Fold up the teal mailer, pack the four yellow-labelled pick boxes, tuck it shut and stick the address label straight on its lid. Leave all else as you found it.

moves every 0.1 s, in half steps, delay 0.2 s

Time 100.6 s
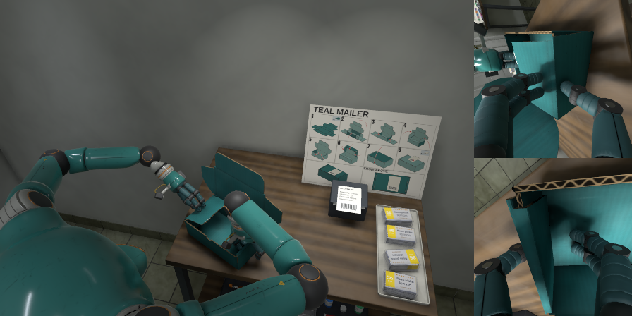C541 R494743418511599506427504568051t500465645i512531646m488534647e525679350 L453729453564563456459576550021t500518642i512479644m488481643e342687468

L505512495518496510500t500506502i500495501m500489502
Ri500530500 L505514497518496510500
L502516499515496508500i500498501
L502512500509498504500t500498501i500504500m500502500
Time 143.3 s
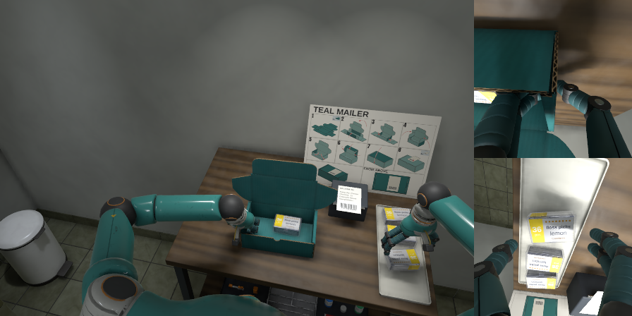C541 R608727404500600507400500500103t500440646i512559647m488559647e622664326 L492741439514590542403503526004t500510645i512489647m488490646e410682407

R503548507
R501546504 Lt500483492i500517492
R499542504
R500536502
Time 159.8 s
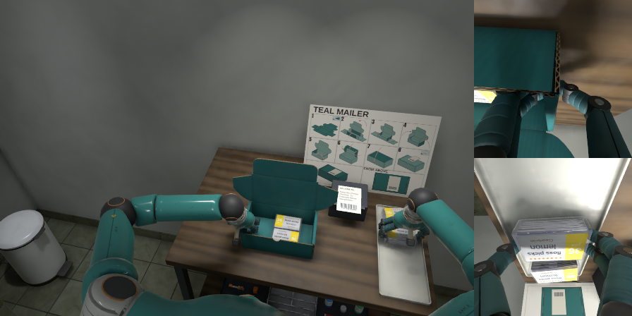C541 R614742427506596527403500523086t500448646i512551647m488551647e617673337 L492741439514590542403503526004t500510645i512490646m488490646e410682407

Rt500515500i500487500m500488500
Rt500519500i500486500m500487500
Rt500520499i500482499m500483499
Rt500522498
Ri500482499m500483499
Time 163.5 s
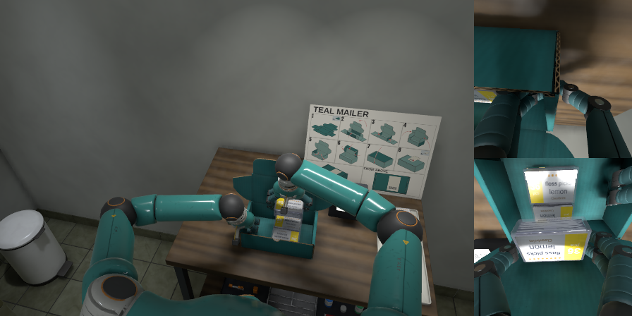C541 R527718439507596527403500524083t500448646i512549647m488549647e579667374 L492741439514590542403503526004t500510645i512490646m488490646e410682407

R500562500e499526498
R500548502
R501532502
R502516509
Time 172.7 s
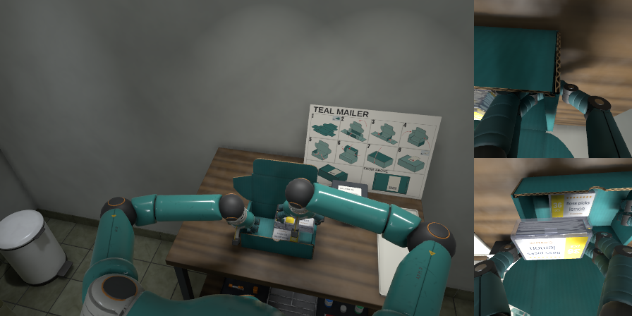C541 R531717425510591539403500525083t500448646i512549646m488549646e591668367 L492741439514590542403503526004t500510645i512490646m488490646e410682407

hold
R502500500
R500504502
R500522500
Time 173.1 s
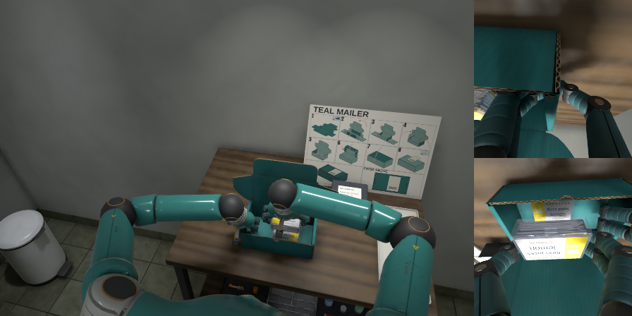C541 R523718425510591539403500525083t500448646i512549646m488549646e585669371 L492741439514590542403503526004t500510645i512490646m488490646e410682407

R500544500
R500560500
R500560500e497526495
R500550498
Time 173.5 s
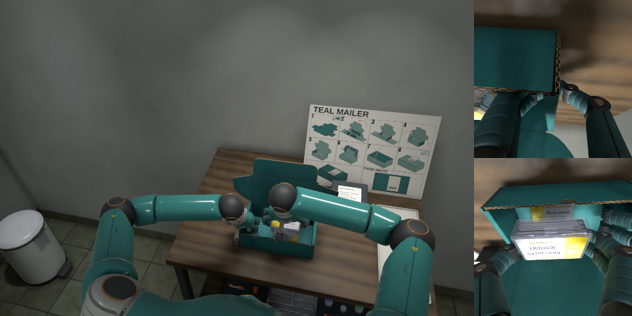C541 R523722426510591539403500525083t500448646i512549646m488549646e585672370 L492741439514590542403503526004t500510645i512490646m488490646e410682407

R500532500
R503520507
R505506515t500516500i500488500m500485500 Lt500485493i500514494m500511496
Rt500506500i500496500m500495500 Lt500495498i500505498m500504499
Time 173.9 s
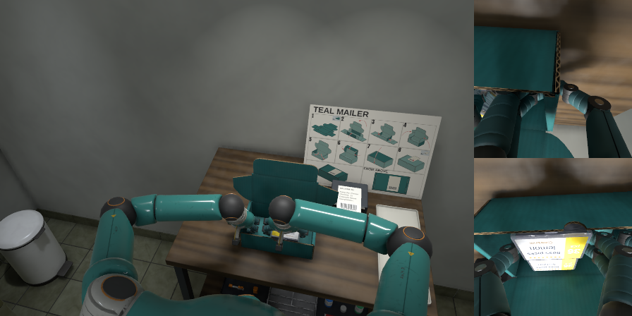C541 R523733425510591539403500525083t500448646i512549646m488549646e585677369 L492741439514590542403503526004t500510645i512490646m488490646e410682407

R500500502t500499500i500501500m500501500 Lt500501500i500499500m500499500
R499500498t500498500i500502500m500502500 Lt500502500i500498500m500498500
Rt500497500i500503500m500503500 Lt500503500i500497500m500497500
R500500498t500496500i500504500m500504500 Lt500504500i500496500m500496500
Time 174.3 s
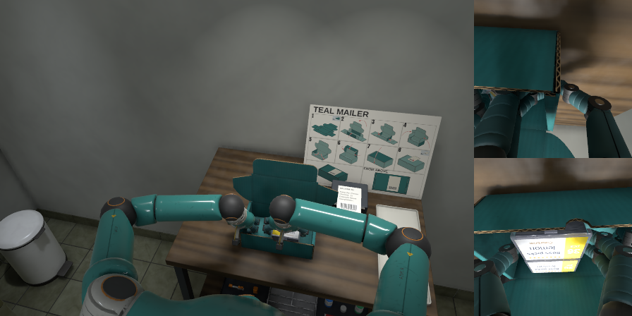C541 R524734427510591539403500525087t500446646i512551646m488550646e584677370 L492741439514590542403503526007t500512645i512488647m488488646e410682407

Rt500492500i500508500m500508500 Lt500512500i500489500m500488500
Rt500494500 Lt500513500i500487500m500487500
Rt500497500
Lt500505500
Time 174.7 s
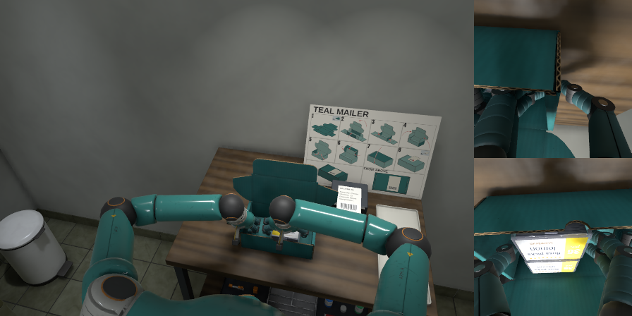C541 R524734427510591539403500525096t500442646i512555647m488555647e585677370 L492741439514590542403503526017t500518646i512484647m488483646e410682407

hold
R500496500 L500496500
R499480498 L502478500499502498500
R499460496t500505500i500496500m500495500 L502458500499502496500
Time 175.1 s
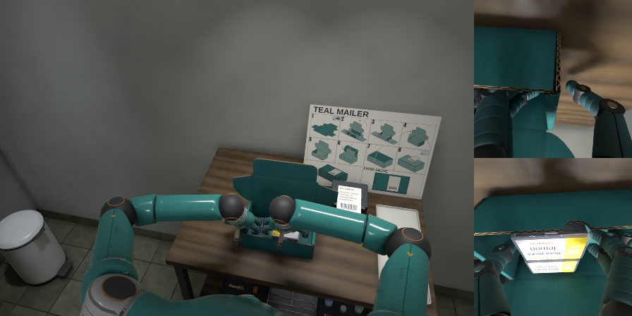C541 R524734427510591539403500525103t500439646i512559647m488559646e585677370 L492741439514590542403503526037t500527646i512473647m488473646e410682407

R505450495497494497500t500513500i500488500m500488500 L500446500495502497500
R513452495491486496500i500488500m500488500 L500444498490502498500
R523450497485478494500i500488500m500488500 L500442498487502501500
R531452499481474494500t500504500i500488500m500488500 L499442496485502505500
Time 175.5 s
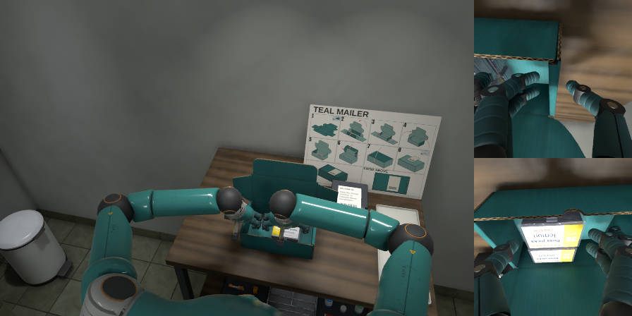C541 R524727426510592539403501523093t500444646i512555647m488554646e585673370 L492733439516590540404505527038t500528646i512473647m488473646e409678408

R533456501482472496500t500503500i500488500m500488500 L497444497487506505500
R531462501484470496500t500506500i500488500m500488500 L496452501488512507500
R531470501489470495500t500508500i500488500m500488500 L495462505492522508500
R529476500492472498500t500509500i500495500m500495500 L494470507496532507500
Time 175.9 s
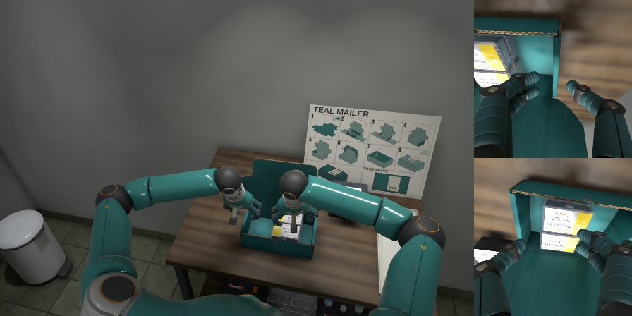C541 R531716426506596528400506502068t500453646i512538647m488538646e590664368 L492719438515594529405506530038t500528646i512473647m488473646e410669409

R529480500494474499500t500511500i500495500m500495500 L494476509498536508500
R526478502494472499500t500512500i500496500m500497500 L494476509498536510500
R526478502494472499500t500502499m500496499 L492476508496534509500
R527480500494474499500t500508498i500491499m500491499 L492476508496534507500
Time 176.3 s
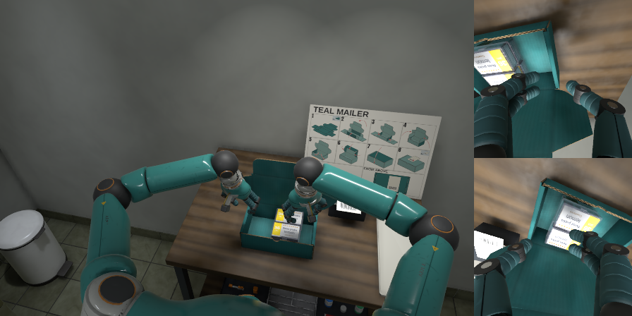C541 R537710426503597523402507480048t500465646i512530647m488530647e594661365 L491713440516596522414502552038t500528646i512473647m488473646e410665410

R529480500494474499500t500503499i500499500m500499500 L494476509498536508500
R528480502494472499500t500511498i500495498m500496499 L494476507498536508500
R528480502494472499500t500501501i500503500m500503501 L494476507498536510500
R527480500492472498500t500499501 L492476508498536510500
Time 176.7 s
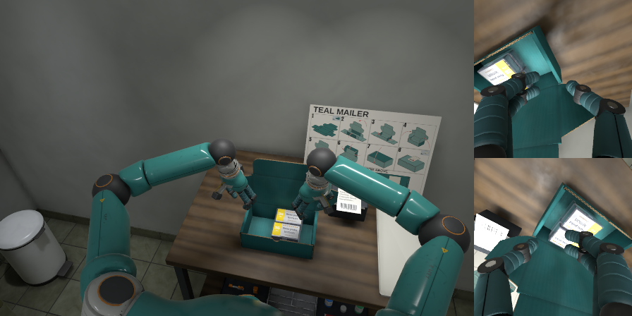C541 R543706426499598519409507460035t500472645i512524646m488524646e597659363 L489707442515598516431499572038t500528646i512473647m488473646e411662410

R527480500492474498500 L494476509496534507500e510478502
R526478502494474499500 L494476509496534507500
R526478502494472499500 L494476509498536510500
R526480502494472499500 L494478509498536510500
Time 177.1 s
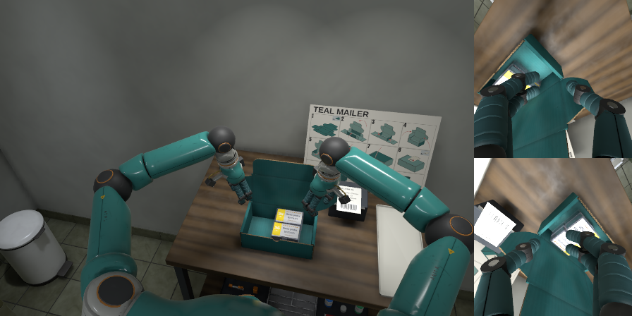C541 R548702426496599514418505443036t500473645i512526646m488526647e598657362 L488703443513599510450498587038t500528646i512473647m488473646e412659410

R524484510497470497500 L496480516501536506500
R523490518501468496500e497486503 L501486523503536505500
R516494526505466495500 L501492531507534504500
R515496532507466496500 L504496536510534502500
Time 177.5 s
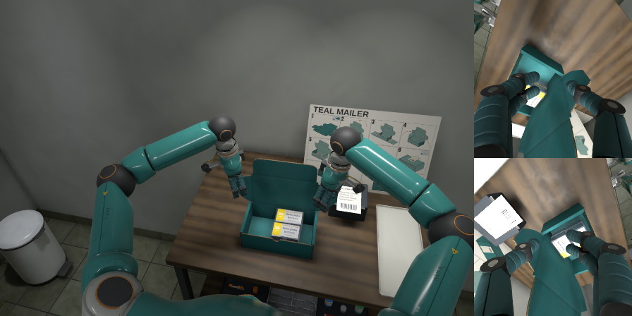C541 R554697428495599509435504424037t500472645i512527646m488526647e599654362 L487698446509599506479496598038t500528646i512473647m488473646e416655411

R514496536507466496500 L506496538510536500500
R514498536508464494500 L506500538508536500500
R514498536508464494500 L504498538508536500500
R515498532507468496500 L504496536508534500500
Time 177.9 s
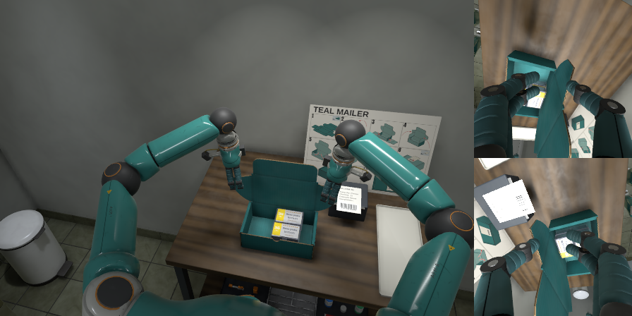C541 R558697435495599513456509410037t500472645i512527646m488526647e596653364 L488697454510599509506490599038t500528646i512473647m488473646e419655412

R508498520505480497500 L503498521506520501500
R503500507 L503500507504506501500
hold
L498500500
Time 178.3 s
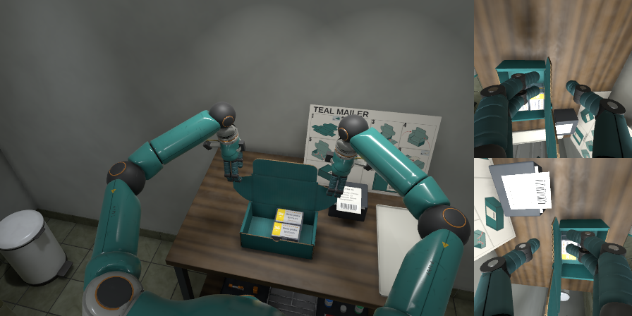C541 R560696440495599516474514404037t500472645i512527646m488526647e595653365 L488696460512599511524486596038t500528646i512473647m488473646e421655412

R500504500500500500500 L498504500
R498520501 L500520498
R493536503t500504500i500497500m500495500 L501536496498500500500t500496500i500505500m500504500
R493538503t500505500i500496500 L501538496t500495500e496512499
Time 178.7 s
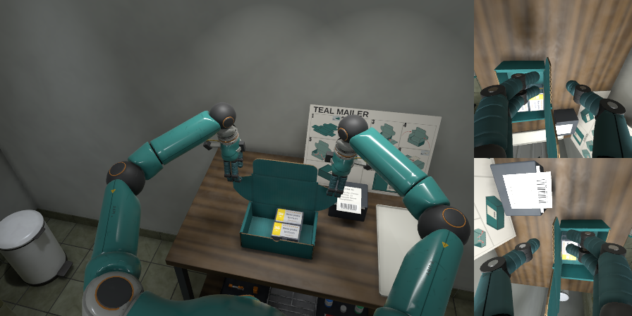C541 R560697440495599516475514404037t500472645i512527646m488526647e595654365 L488697460512599512524485596038t500528646i512473647m488473646e421656412

R496528501t500505500m500494500 L500528498t500495500i500505500m500505500
R498516500t500505500i500496500m500494500 L500516498t500495500i500505500m500505500
R499514498t500505500i500496500m500494500 L500514498t500495500i500505500m500504500
R500508500t500505500i500496500m500494499 L500508500t500495500i500505500m500505500
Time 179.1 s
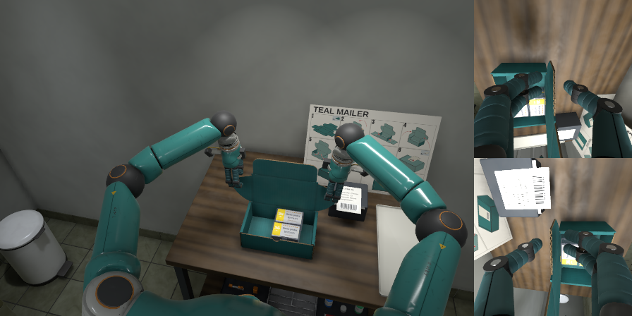C541 R559704441495599516475514404028t500477645i512523646m488521647e595657365 L488704459512599511524486596028t500523646i512478647m488477646e420658412

R501508502t500505500i500496500m500494499 L500508502t500495500i500505500m500504500
R500508500t500505500i500496500m500495500 L500508500t500495500i500505500m500504500
R500506500t500505500i500496500m500496500 L500508500t500495500i500505500m500505500
R500504500t500505500i500496500m500496500 Lt500495500i500506500
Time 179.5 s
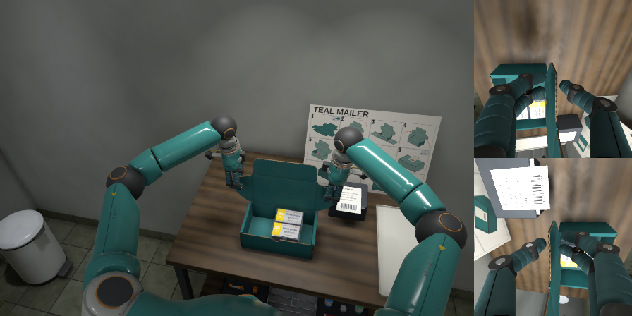C541 R559706441495599516475514404017t500482645i512519646m488515646e595658365 L488706459512599511524486596018t500517646i512483647m488482646e420659412

R500502500500502502500t500505500i500496500m500495500 L500500500500496500500t500495500i500506500m500505500
R497500495500514502500t500505500i500496500 L499500494499484498500t500495500i500506500m500505500
R496500491501530504500t500505500i500496500m500495500 L498500489499472496500t500495500i500506500m500505500
R495500487501536504500t500499500i500496500m500499500 L497500487499466496500t500499500i500505500m500505500
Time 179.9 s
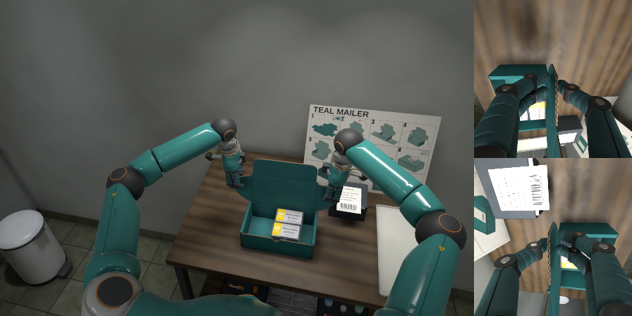C541 R559707441495599516473514405005t500489645i512514646m488509646e595659365 L488707459512599511522486597005t500511646i512490647m488488646e419660412

R493500486501536504500t500499500i500496501 L499500485499464496500i500501499m500505500
R493500488501536506500i500496500m500500499 L501500486497464495500t500494498i500504498m500503499
R492500490501536506500i500495500 L501500486497464495500t500484493i500510495m500509496
R492500490501536504500t500503499i500499499m500498499e507494496 L503500486499464494500t500476487i500516492m500515492
